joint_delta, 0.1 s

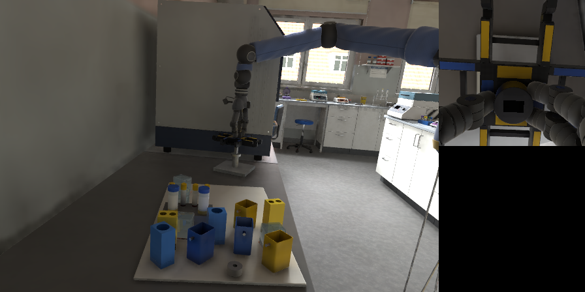R joints 113 62 -129 88 -72 10 -130, 753 -643 187, 1 -2 -100, -45 -89 1, 31, tips 0 -28 176, 15 26 178, -15 25 177. Torso joints 825. Base. Camera 922 786 463, -6 -97 -24, -100 4 7

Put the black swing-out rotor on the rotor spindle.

R497501501501503498501485t500525490i500479493m500480493 B500500500
